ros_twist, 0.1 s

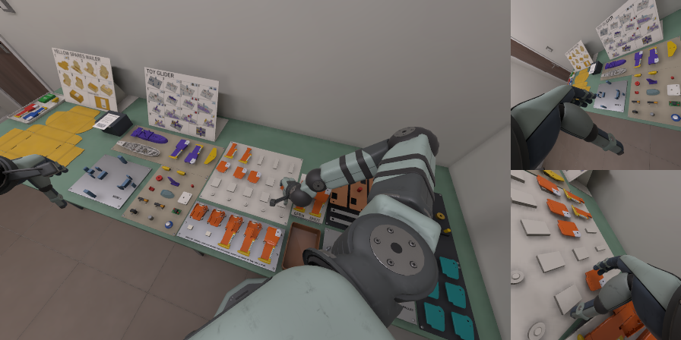R 376 -338 55, 4 1 -100, 88 -48 3, 73, tips 13 -4 104, 20 82 106, 6 82 105, -8 34 55. L 520 212 389, 0 0 -100, -100 0 0, 81, tips 13 10 103, 18 -89 104, 3 -89 105, -11 -90 102. Base. Head -31 54. Camera 116 -39 749, 50 -30 -81, -52 -85 0

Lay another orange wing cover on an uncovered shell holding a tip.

right_twist: {linear: {x: 0.072, y: -0.081, z: -0.001}, angular: {x: 0.01, y: 0.00, z: -0.74}}
right_gripper: {position: 0.073}
right_thumb: {thumb_x: 0.000, thumb_y: 0.000, thumb_z: 0.000}
right_index: {index_x: 0.000, index_y: 0.000, index_z: 0.000}
right_middle: {middle_x: 0.000, middle_y: 0.000, middle_z: 0.000}
right_ring: {ring_x: 0.000, ring_y: 0.000, ring_z: 0.000}
left_twist: {linear: {x: 0.000, y: 0.000, z: 0.000}, angular: {x: 0.00, y: 0.00, z: 0.00}}
left_gripper: {position: 0.081}
left_thumb: {thumb_x: 0.000, thumb_y: 0.000, thumb_z: 0.000}
left_index: {index_x: 0.000, index_y: 0.000, index_z: 0.000}
left_middle: {middle_x: 0.000, middle_y: 0.000, middle_z: 0.000}
left_ring: {ring_x: 0.000, ring_y: 0.000, ring_z: 0.000}
cmd_vel: {linear: {x: 0.000, y: 0.000}, angular: {z: 0.00}}
head: {pan: 0.00, tilt: 0.00}
